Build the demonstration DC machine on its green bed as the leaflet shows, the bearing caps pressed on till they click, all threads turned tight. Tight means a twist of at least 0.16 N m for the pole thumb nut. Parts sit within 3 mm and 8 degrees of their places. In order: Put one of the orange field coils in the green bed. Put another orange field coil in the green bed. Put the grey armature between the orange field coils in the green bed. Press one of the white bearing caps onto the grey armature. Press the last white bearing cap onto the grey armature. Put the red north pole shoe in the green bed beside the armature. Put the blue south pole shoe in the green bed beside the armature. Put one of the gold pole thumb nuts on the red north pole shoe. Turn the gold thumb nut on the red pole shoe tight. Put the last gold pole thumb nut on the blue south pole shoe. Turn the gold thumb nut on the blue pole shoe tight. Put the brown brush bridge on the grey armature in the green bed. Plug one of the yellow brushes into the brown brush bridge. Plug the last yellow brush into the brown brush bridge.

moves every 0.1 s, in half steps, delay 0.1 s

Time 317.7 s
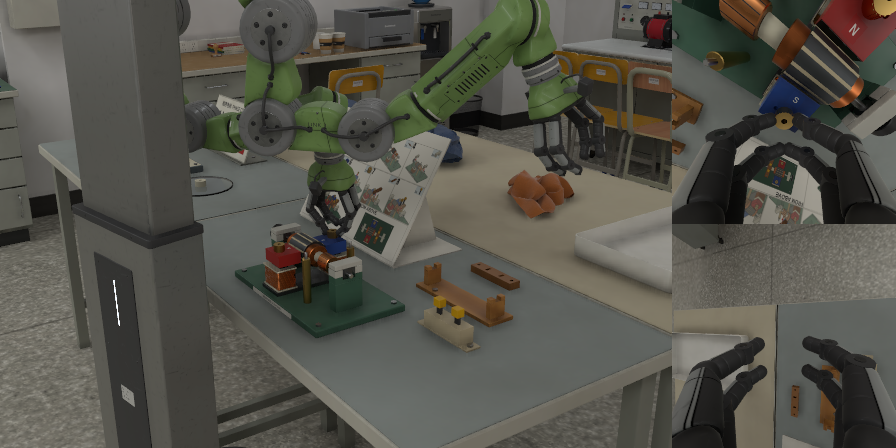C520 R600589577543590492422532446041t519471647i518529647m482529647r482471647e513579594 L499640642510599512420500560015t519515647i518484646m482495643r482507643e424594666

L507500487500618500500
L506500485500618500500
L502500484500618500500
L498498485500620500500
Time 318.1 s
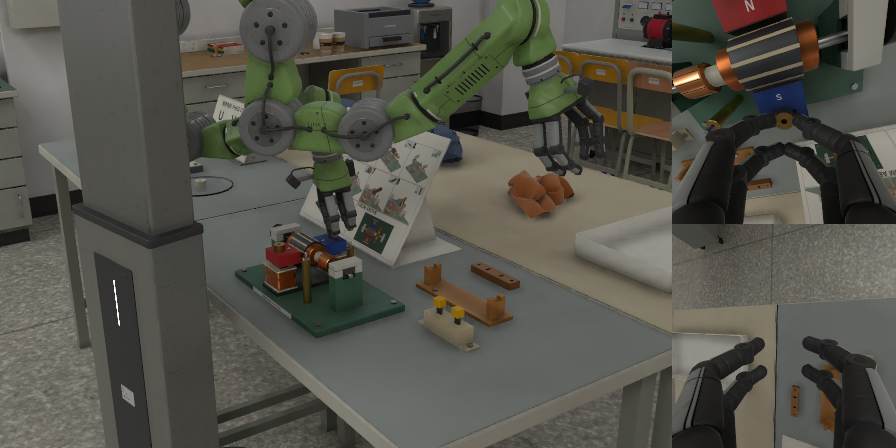C520 R600589577543590492422532446041t519471647i518529647m482529647r482471647e513579594 L501640639516599500497500600015t519515647i518484646m482495643r482507643e422599667

L494498484500620500500
L491500485500618498500
L487500488500618498500
L484500490500620500500
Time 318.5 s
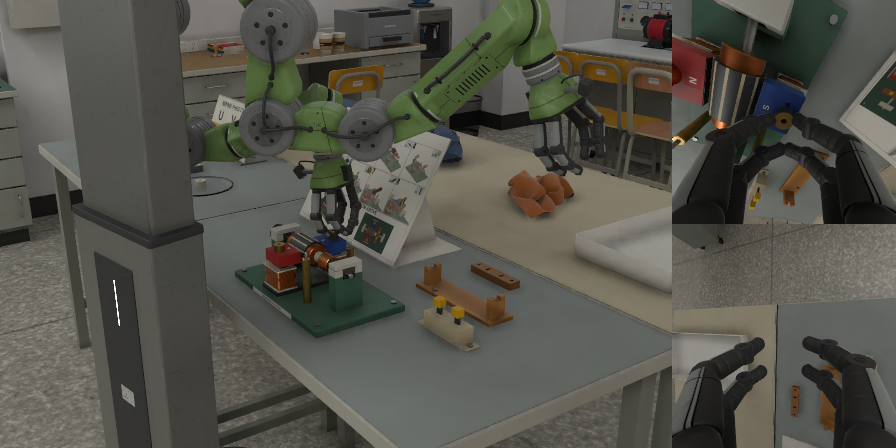C520 R601589577543590492422532446041t519471647i518529647m482529647r482471647e513579594 L499640635511599488576500565015t519515647i518484646m482495643r482507643e423601668

L483500494502618500500
L482500497502618500500
L481500501500618500500
L483500504500618500500
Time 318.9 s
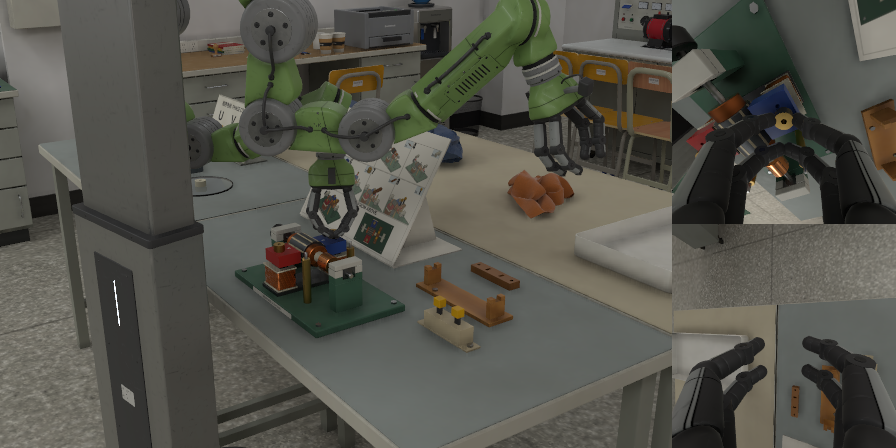C520 R601589577543590492422532446041t519471647i518529647m482529647r482471647e513579594 L496640634497599485598500481015t519515647i518484646m482495643r482507643e427601667

L483500508500618500500
L485500511500618500500t499487494i501517493m500508496r500491496
L486500513500618500500t500494498i500508498m500504499r500496499
L490500516502616500500t500501500i500500501m500499500r500501500
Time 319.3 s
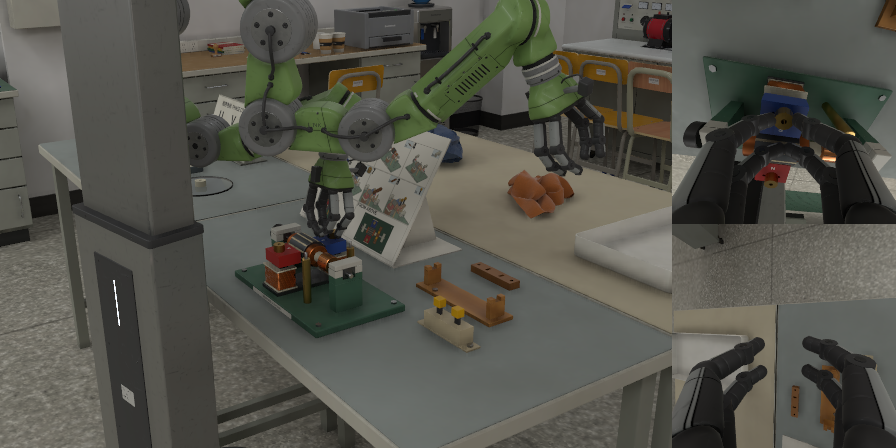C520 R601589577543590492422532446041t519471647i518529647m482529647r482471647e513579594 L493640637487599493546500411015t519515647i518484646m482495643r482507643e430599665

L493500511502582500500i500499500
L495500505500534500500t500501500i500498500m500498500r500502500
Lt500502500i500498500m500498500r500502500
Lt500503500i500496500m500496500r500504500
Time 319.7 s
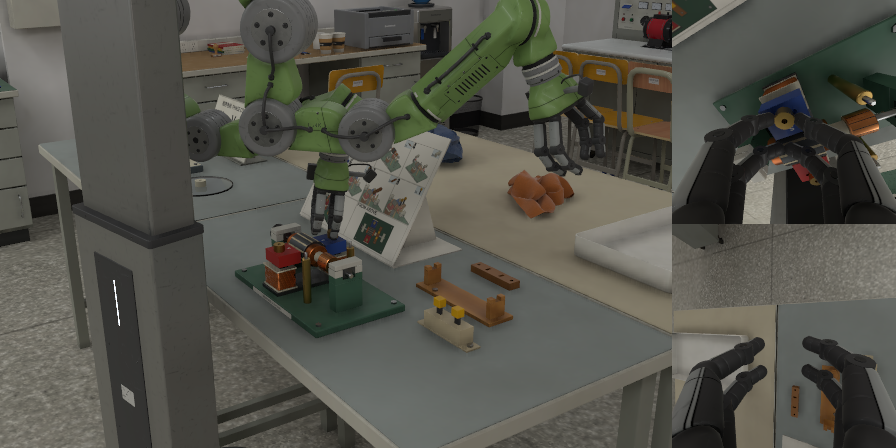C520 R601589577543590492422532446041t519471647i518529647m482529647r482471647e513579594 L492641638485599499510500401020t519518647i518482646m482493643r482509644e431597665

Lt500505500i500495500m500490502r500509502
L498498500500494500500i500497500m500488502r500510502
L500496494500456500500t500502499m500490502r500509502
L503496488500410500500m500493502
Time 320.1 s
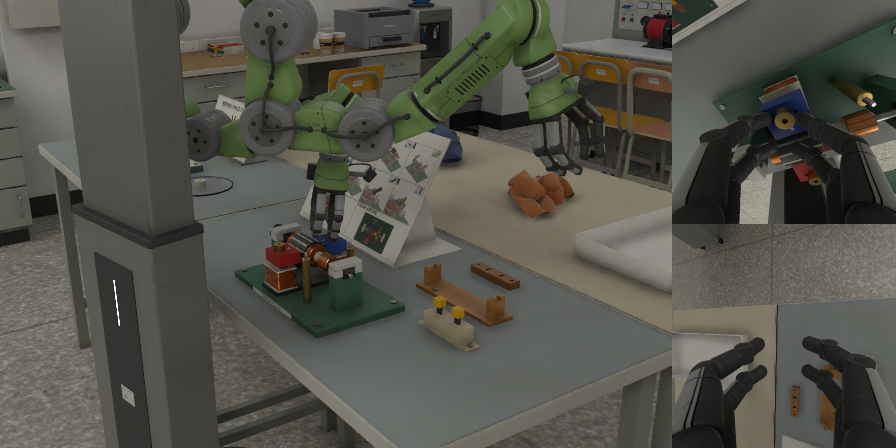C520 R601589577543590492422532446041t519471647i518529647m482529647r482471647e513579594 L492640638485599497524500403028t519522647i518478647m482482645r482518645e431596665

L505496487500386500500r500503501
L507498487500382500500r500502501
L508498492500382500500
L512498495500382498500
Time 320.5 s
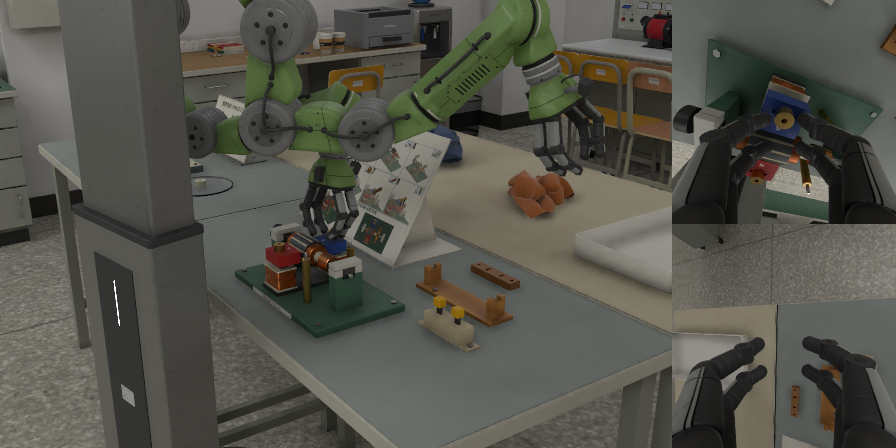C520 R601589577543590492422532446041t519471647i518529647m482529647r482471647e513579594 L494640635493599486590501457028t519522646i518478647m482479647r482521646e427595667

L513498497500382498500
L513500499500382500500t500500501
L512500503500382500500
L511500507500382500500
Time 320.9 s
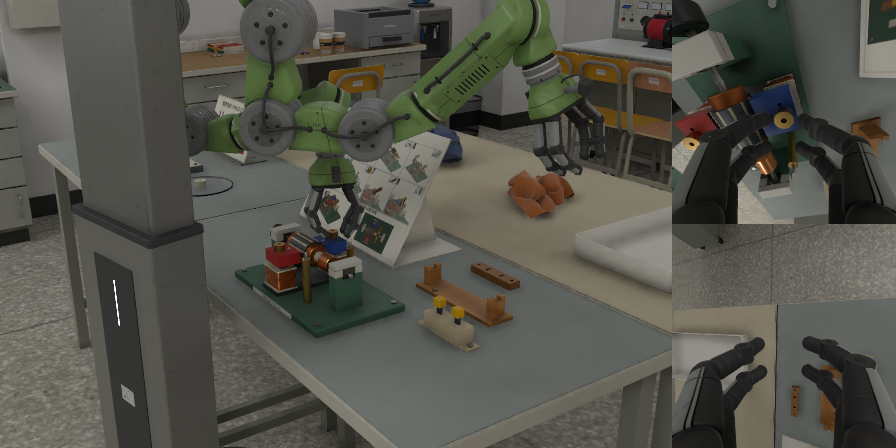C520 R601589577543590492422532446041t519471647i518529647m482529647r482471647e513579594 L498640635506599486590500544028t519522647i518478647m482479647r482522647e423594668

L510498511500382498500
L507498512500382498500
L503498513500384500500
L500500515500382500500
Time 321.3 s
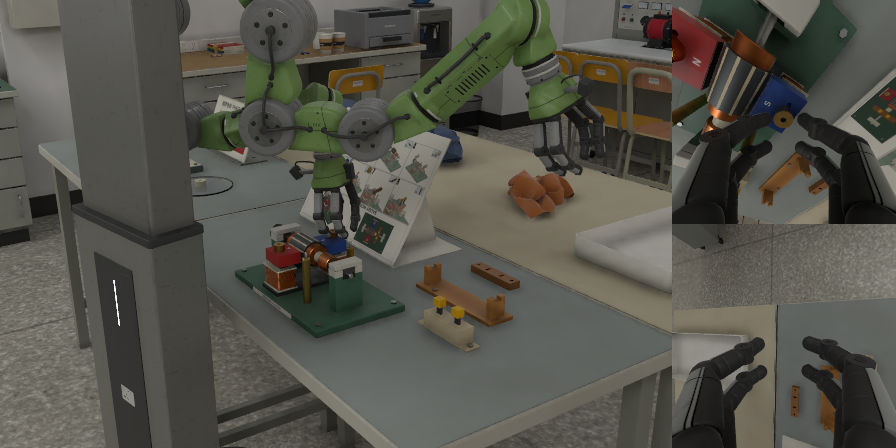C520 R601589577543590492422532446041t519471647i518529647m482529647r482471647e513579594 L500640638515599497523500597028t519522647i518478647m482479647r482522647e421591668

L498498516500382500500
L492500514500382500500e510492492
L490500514500382500500e513498491
L488498513500382498500e517496490
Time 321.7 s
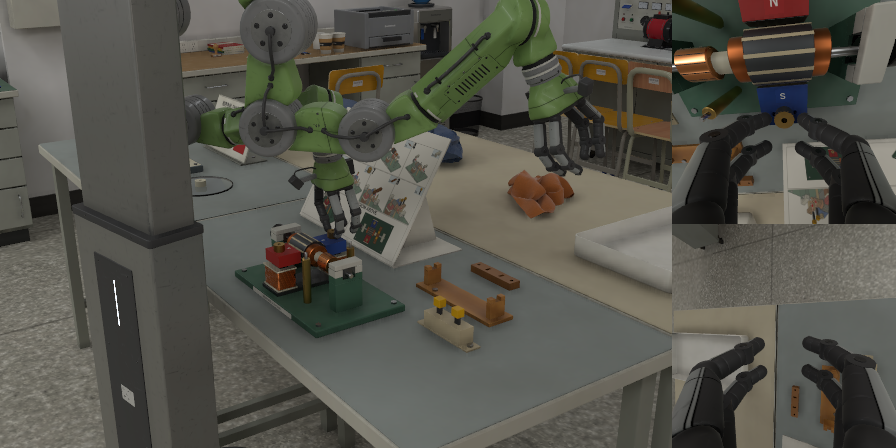C520 R601589577543590492422532446041t519471647i518529647m482529647r482471647e513579594 L500640641512599509438500579028t519522647i518478647m482479647r482522647e422589667

L485498509500382498500e519494490
L482500506500380500500e521492491
Re500500500 L483500504500380500500e521486491
L484500500500382500500t500497500i500502500m500502500r500498500
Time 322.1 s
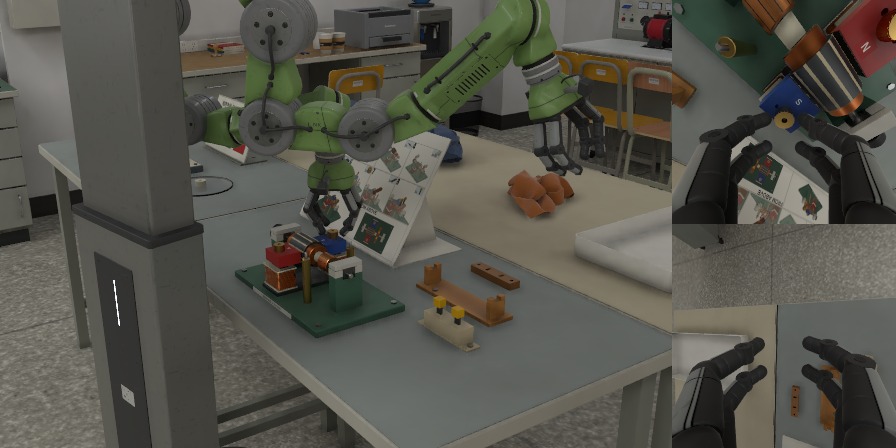C520 R601589577543590492422532446041t519471647i518529647m482529647r482471647e513579594 L496640643500599516400500501028t519522647i518478647m482479647r482522647e426587665

L482500497500382500500t500494500i500508500m500505500r500495500e518488494
Re502506499 L483500494500380500500i500510500e515488498
L486500490500380500500t500494500i500505500m500505500r500495500
L488498489500386500500t500499499i500500499m500505500r500495500
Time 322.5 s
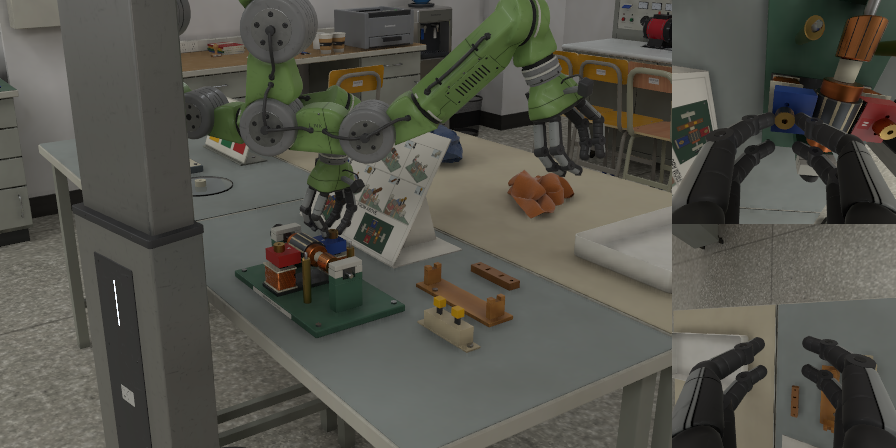C520 R601589577543590492422532446041t519471647i518529647m482529647r482471647e513579594 L493640641487599510437500422018t519518647i518484647m482483647r482517647e429582664

L489502493500428500500m500505500r500495500
L496500499500480498500t500494498i500509497m500505498r500495498
L501500504500540498500t500488496i500517495m500511495r500489495
L504498509500590500500t500483494i500523491m500517492r500483492
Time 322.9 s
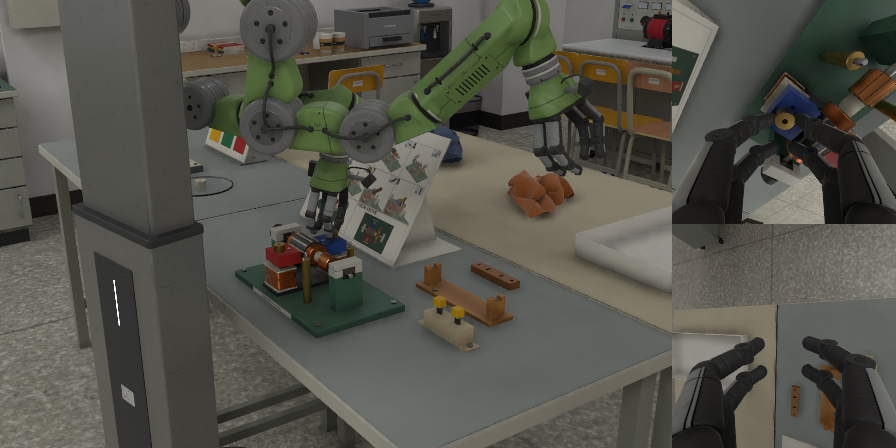C520 R600589577543590492422532446041t519471647i518529647m482529647r482471647e513579594 L492641641486599507453500412016t519517647i518484646m482490645r482510645e429581665

Re500498500 L508498510500614500500m500514493r500486493e497534497
L512500509500618500500m500510495r500490495
L513498505500618500500
L514498503500618500500
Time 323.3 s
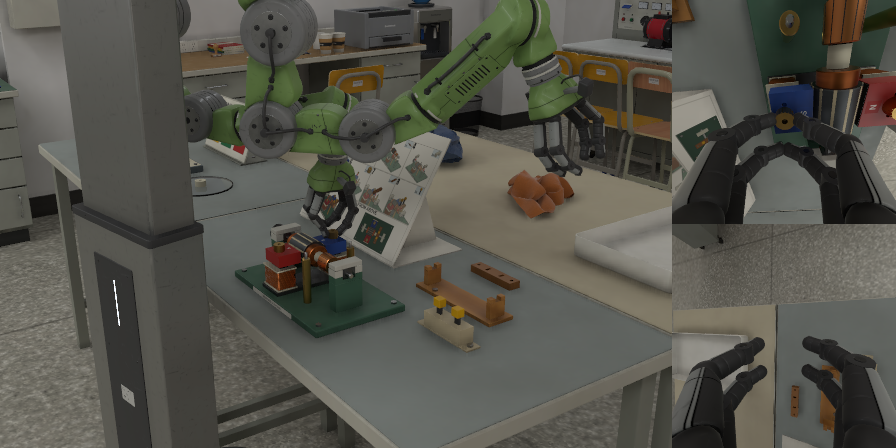C520 R600589577543590492422532446041t519471647i518529647m482529647r482471647e513579594 L496641643497599515402500480015t519516647i518485647m482494643r482506643e428588664

L513500499500618500500
L512500495500618500500
L510500492500618500500
L509500490500620500500
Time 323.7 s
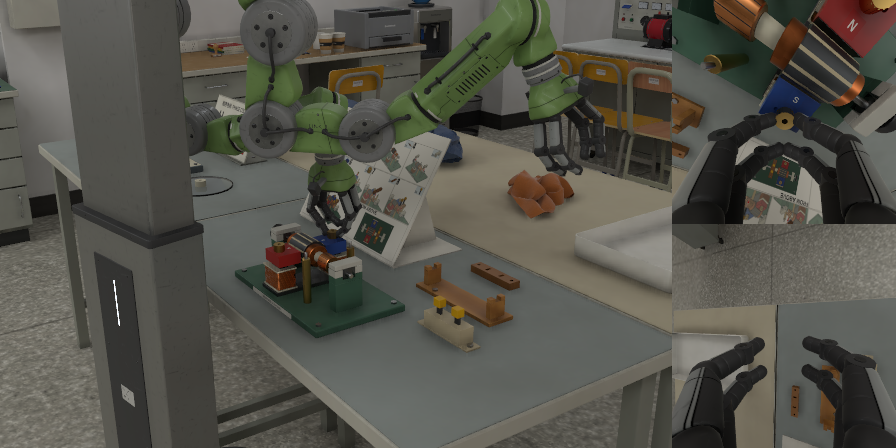C520 R601589577543590492422532446041t519471647i518529647m482529647r482471647e513579594 L499641642510599512423500563015t519516647i518485647m482494643r482506643e424595666

L505498487500620500500
L503500486500618500500
L500500485500618500500
L496498484500620500500
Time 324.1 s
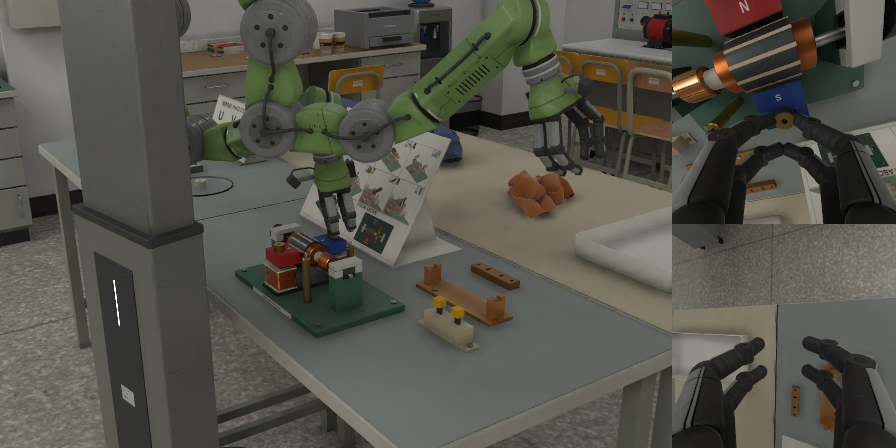C520 R601589577543590492422532446041t519471647i518529647m482529647r482471647e513579594 L501641638515599500501500600015t519516647i518485647m482494643r482506643e423600667

L493498486500620500500
L491500487500618500500
L486500490500618500500
L484498492500620500500
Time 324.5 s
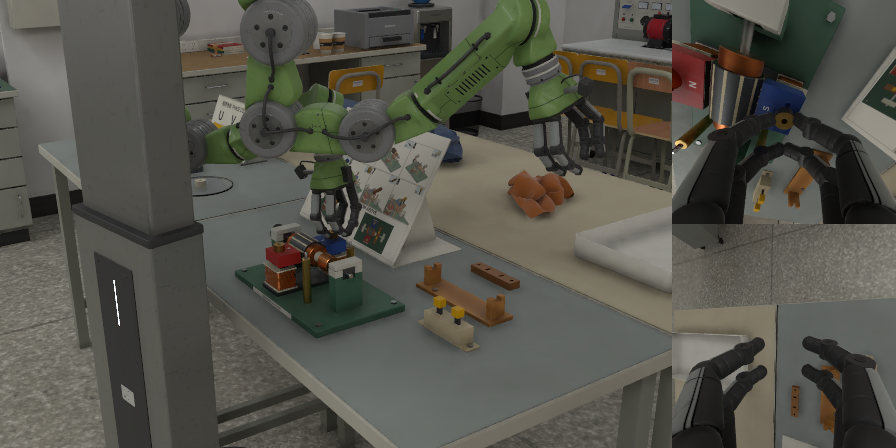C520 R600589577543590492422532446041t519471647i518529647m482529647r482471647e513579594 L499641635509599488579500562015t519515647i518485647m482494643r482506643e424602667

L483500496500620500500
L482500497500618500500
L483498502500618500500
Re500502500 L484500506500618500500e516478496
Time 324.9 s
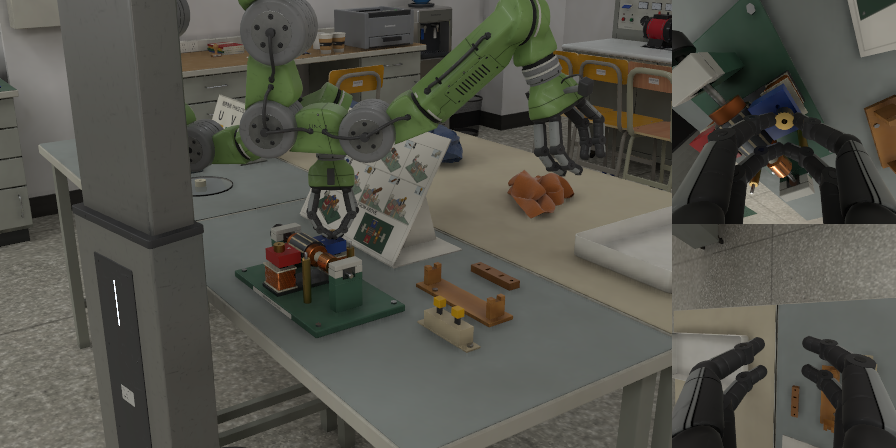C520 R601589577543590492422532446041t519471647i518529647m482529647r482471647e513579594 L495641634496599485597500476015t519515647i518485647m482494643r482506643e428602667

Re498502500 L485500509500618500500e512464495
L485500511500618500500t500488495i500518493m500507497r500493497
L488498513500618500500t500495499i500507498m500503499r500497499
L492500514500612500500t500501500i500499500m500499500r500501500
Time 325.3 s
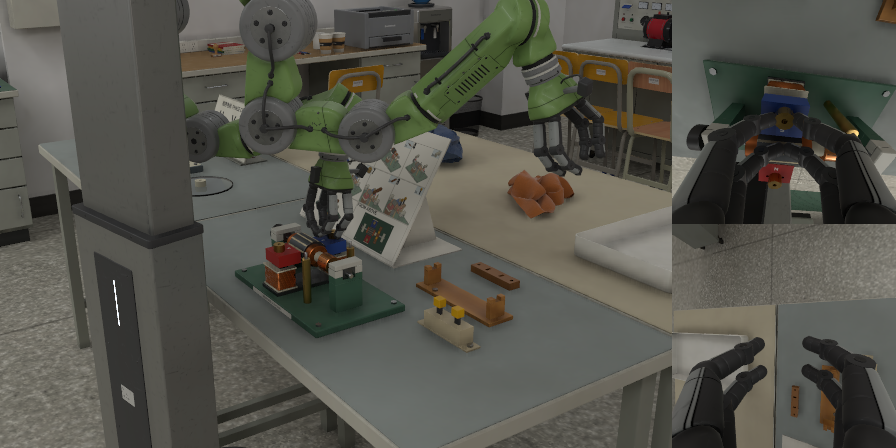C520 R600589577543590492422532446041t519471647i518529647m482529647r482471647e513579594 L492641637486599494542500409015t519516647i518484647m482494643r482506643e430597665

L495500511500574500500i500499500m500499500r500501500
L497500503500528500500t500502500i500498500m500498500r500502500
L496500501t500502500i500498500m500498500r500502500
Lt500505499i500495499m500493500r500506500
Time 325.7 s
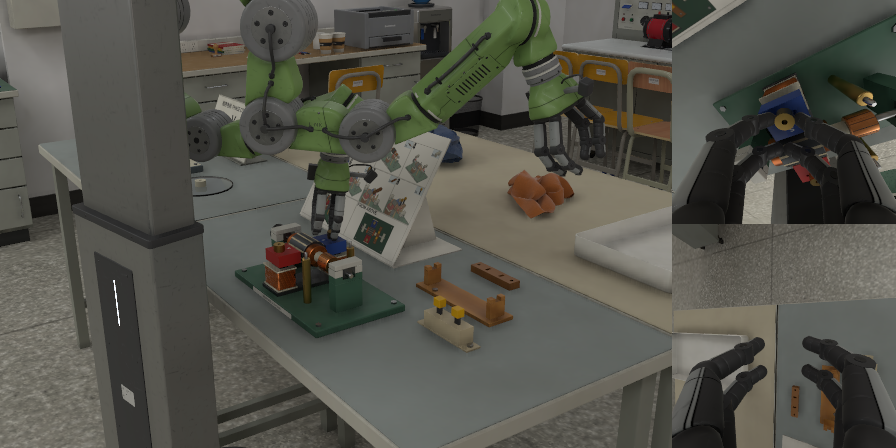C520 R601589577543590492422532446041t519471647i518529647m482529647r482471647e513579594 L492641638484599499510500400020t519518647i518482647m482492643r482508643e431597665

Lt499506499i500494499m500490502r500510502
L499498498500488500500t499504500i500494500m500489503r500511503
L500496492500444500500t500501500i500498500
L501496488500402500500t500499500m500495501r500505501
